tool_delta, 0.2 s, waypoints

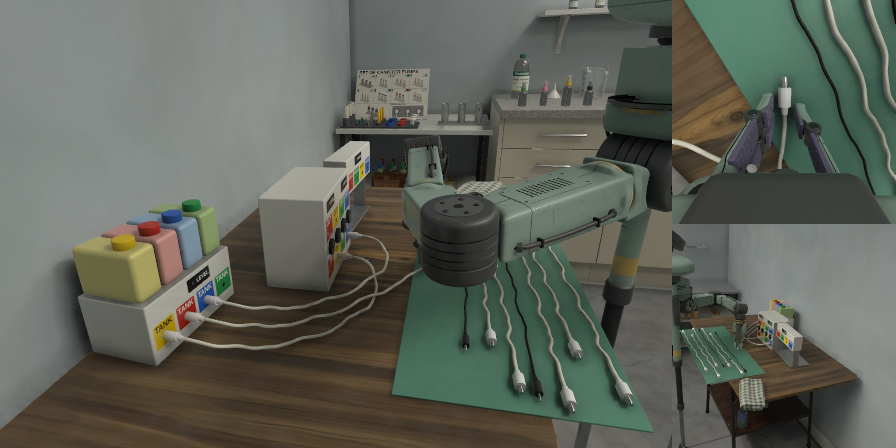R 200 452 919, 14 98 16, 75 0 -67, 26. Base. Camera 1229, -1 37 93, 100 4 0

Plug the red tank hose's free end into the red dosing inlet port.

R500500500500500500474 B500500500
